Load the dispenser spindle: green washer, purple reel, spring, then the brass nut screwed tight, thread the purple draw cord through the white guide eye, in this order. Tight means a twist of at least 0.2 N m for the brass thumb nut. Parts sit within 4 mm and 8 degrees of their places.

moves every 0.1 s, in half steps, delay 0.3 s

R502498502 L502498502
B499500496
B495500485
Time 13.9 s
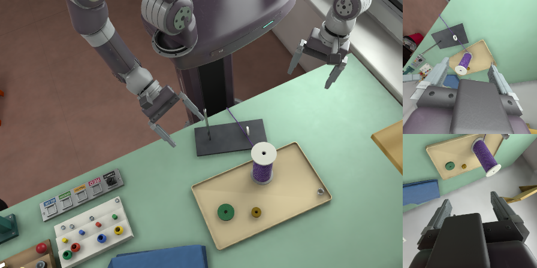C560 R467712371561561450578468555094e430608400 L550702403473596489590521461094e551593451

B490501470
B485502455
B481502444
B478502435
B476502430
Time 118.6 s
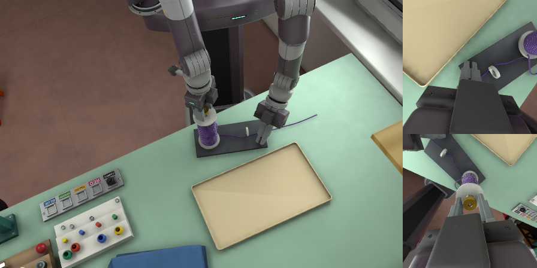C560 R476728396500600500472500404038e463609425 L520770393467581452418500557005e538654427

R501500502500394500500
R501498502500392500500
R500498500502390499500
R500500500501392497500
R500500500499392498500
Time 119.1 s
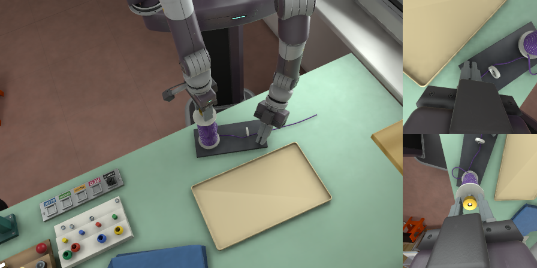C560 R476728396500600500559500419038e463609425 L520770393467581452418500557005e538654427

R501498502500400500500
R501498502500438500500
R500500500500478500500
R500500500
R500500500500500500493
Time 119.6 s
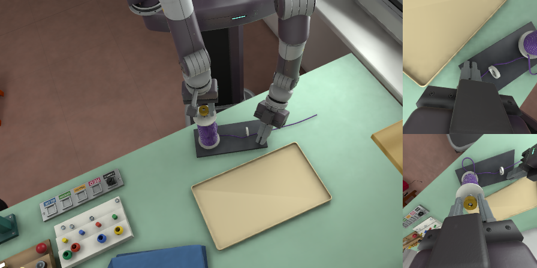C560 R476727396500600500600500506038e463609425 L520770393467581452418500557005e538654427

hold
R500498500500502500493
hold
R500498500500508500500
R500498500500544500500
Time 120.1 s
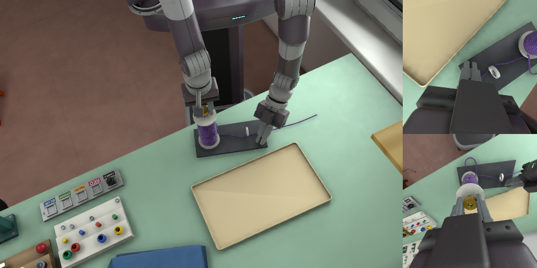C560 R476728396500600500599500517031e463609425 L520770393467581452418500557005e538654427

R500498500500584500493
R500498500500604500504
R500498500498608501500
R500498500499608503500
R500498500501608502500
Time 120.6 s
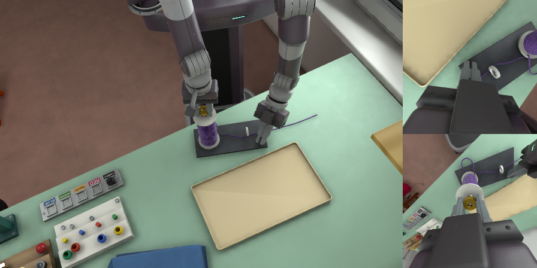C560 R476728396500600500599500484029e463609425 L520770393467581452418500557005e538654427

R500498500501610502500
R500498500501608502500
R500498500501606502500
R500500500501608502500
R500500500501608502500
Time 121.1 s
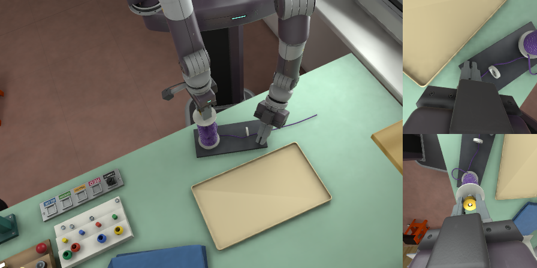C560 R476728396501600500528500404029e463609425 L520770393467581452418500557005e538654427

R500500500501608502500
R500500500501608502500
R500500500501608502500
R500500500501608502500
R500500500500608500500
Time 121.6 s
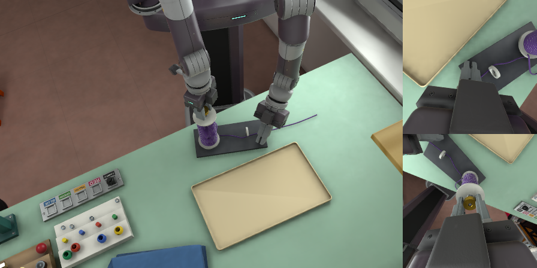C560 R476728396500600500434500425029e463609425 L520770393467581452418500557005e538654427

R500500500500608500500
R500500500500608500500
R500500500501608502500
R500500500501608502500
R500500500501606502500
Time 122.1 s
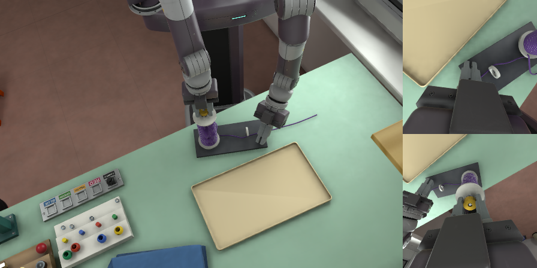C560 R476728396500600500400500508029e463609425 L520770393467581452418500557005e538654427

R500500500501608502500
R500500500501610502500
R500500500501608502500
R500500500501608502500
R500500500501608502500
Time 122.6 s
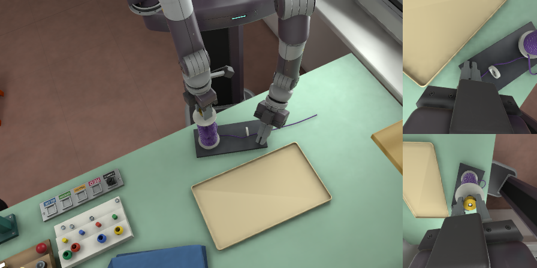C560 R476728396501600500463501593029e463609425 L520770393467581452418500557005e538654427

R500500500501606502500
R500500500501600502500
R500500500503562501500
R500500500503524501500
hold
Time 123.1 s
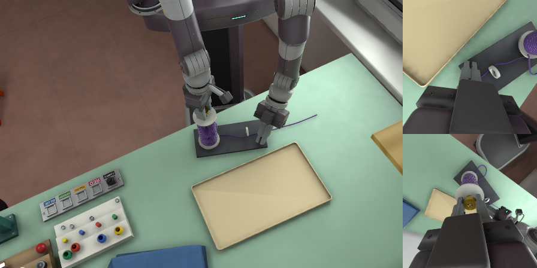C560 R476728396501600499551500586029e463609425 L520770393467581452418500557005e538654427

hold
R500500500500498500510
hold
hold
R501498502
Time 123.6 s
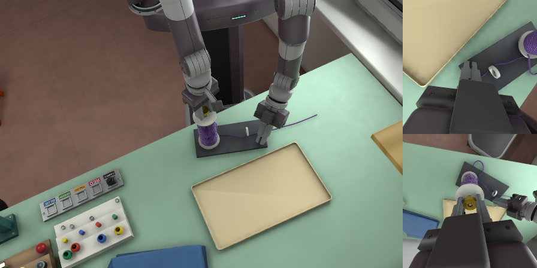C560 R476728396500600500573500568029e463609425 L520770393467581452418500557005e538654427

R501498502500492500500
R501498502500456500500
R500500500502416499500
R500500500502396499500
R500500500500392500500
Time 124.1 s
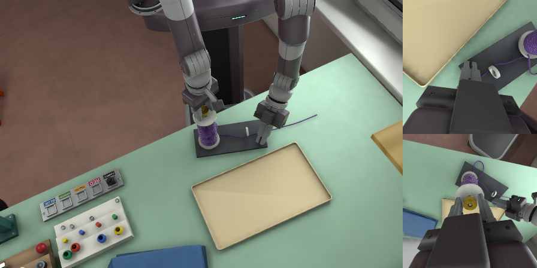C560 R476728396500600500568500573039e463609425 L520770393467581452418500557005e538654427

R501498502500392500500
R501498502499390498500
R500500500499392498500
R500500500500394500500
R500498500502392499500
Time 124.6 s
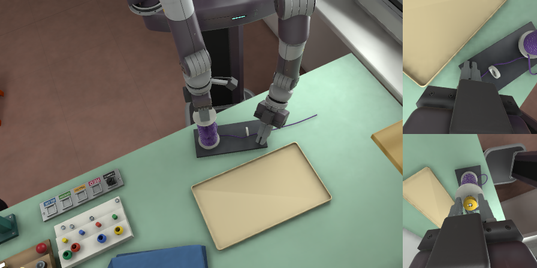C560 R476728396500600500467500595039e463609425 L520770393467581452418500557005e538654427

R502498499502392499500
R500500500500392500500
R501500502500392500500
R501500502500392500500
R500498500500392500500
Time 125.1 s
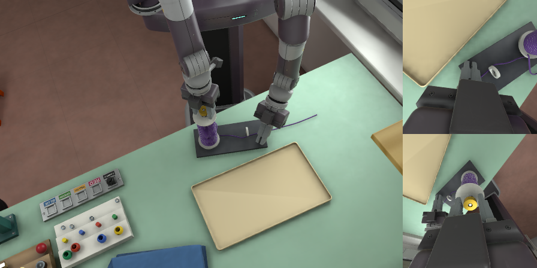C560 R476728396500600500406500533039e463609425 L520770393467581452418500557005e538654427

R500498500500392500500
R500500500500394500500
R501500502500392500500
R501498502502392499500
R502498499502392499500
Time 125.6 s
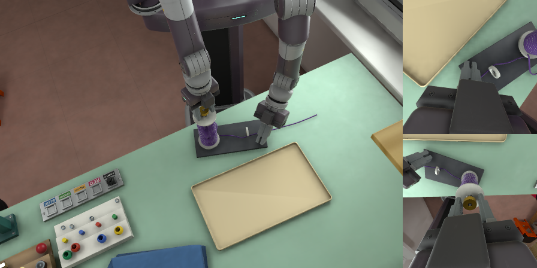C560 R476728396500600500429500430039e463609425 L520770393467581452418500557005e538654427

R502500499500392500500
R501500502499392498500
R499500503499392498500
R500498500500392500500
R500498500500394500500
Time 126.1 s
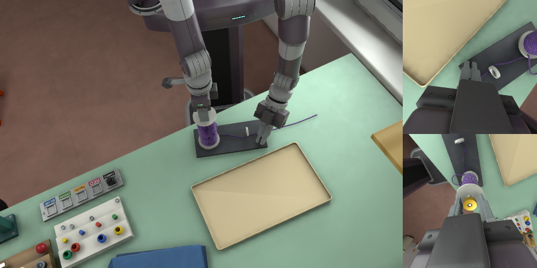C560 R476728396500600500513500401039e463609425 L520770393467581452418500557005e538654427

R500500500500392500500
R500500500500392500500
R502498499500392500500
R501498502499402498500
R501500502499438498500
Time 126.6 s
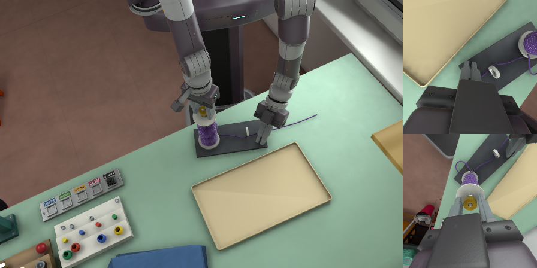C560 R476728396500600500591500459039e463609425 L520770393467581452418500557005e538654427

R500500500500478500500
hold
R500498500500500500493
hold
R501500502500500500493
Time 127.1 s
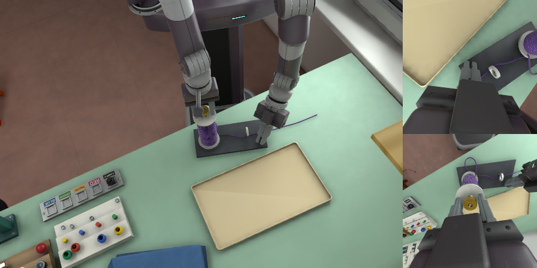C560 R476728396500600500599500516039e463609425 L520770393467581452418500557005e538654427

hold
R501500502500500500493
hold
R501500502500508500500
R501500502500546500504
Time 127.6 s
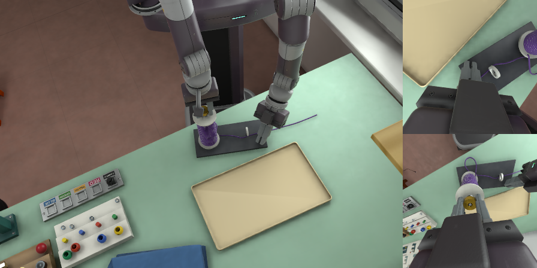C560 R476728396500600500599500517028e463609425 L520770393467581452418500557005e538654427

R501500502500586500500
R501500502500604500500
R501500502501606502500
R501500502501608502500
R501500502501608502500
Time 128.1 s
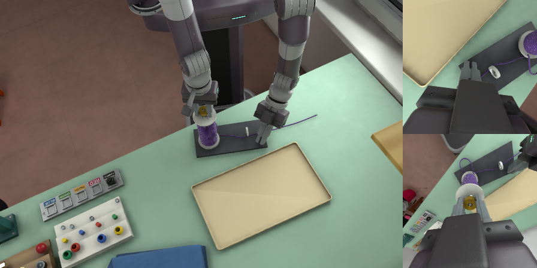C560 R476728396500600500596500473028e463609425 L520770393467581452418500557005e538654427

R501500502501608502500
R501500502501608502500
R501500502501608502500
R501500502501608502500
R501500502501606502500
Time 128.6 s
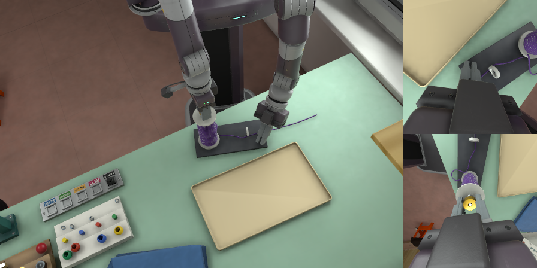C560 R476728396500600500528499404028e463609425 L520770393467581452418500557005e538654427

R501500502501608502500
R500500500501608502500
R500500500501608502500
R500500500501606502500
R500500500501608502500
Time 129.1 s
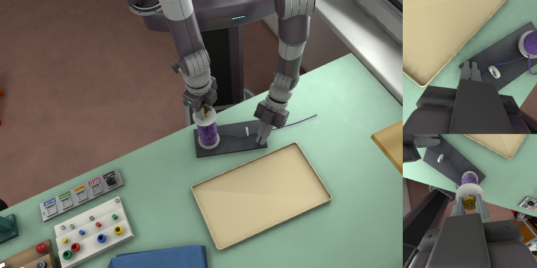C560 R476728396500600499426500433028e463609425 L520770393467581452418500557005e538654427

R500500500501610502500
R500500500501608502500
R500500500501606502500
R500500500501606502500
R500500500501608502500
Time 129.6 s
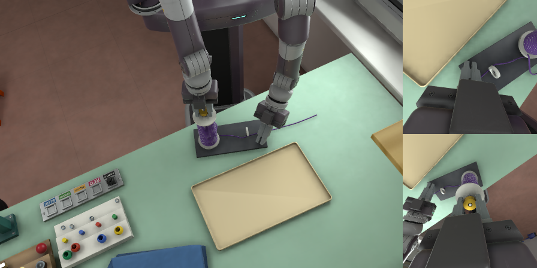C560 R476728396500600500402500518028e463609425 L520770393467581452418500557005e538654427

R500500500501610502500
R500500500501608502500
R500500500501606502500
R500500500501608502500
R500500500501606502500
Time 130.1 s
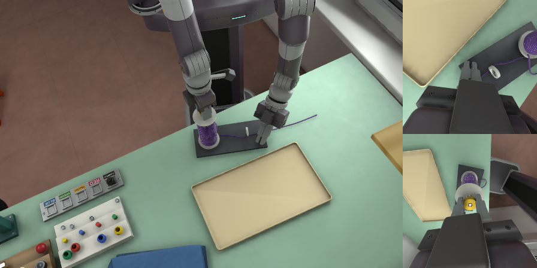C560 R476728396500600499473501596028e463609425 L520770393467581452418500557005e538654427

R500500500501608502500
R501500502501600502500
R501500502501562502500
R501500502500522500500
hold
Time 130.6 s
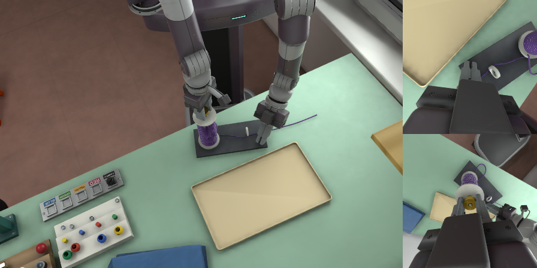C560 R476728396500600499566500575028e463609425 L520770393467581452418500557005e538654427

hold
R501500502500500500510
hold
hold
hold
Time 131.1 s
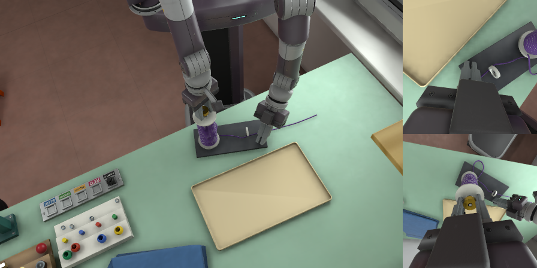C560 R476728396500600500573500568037e463609425 L520770393467581452418500557005e538654427

R500500500500492500500
R500500500500456500500
R500498500500416500500
R500498500500396500500
R500500500502394499500
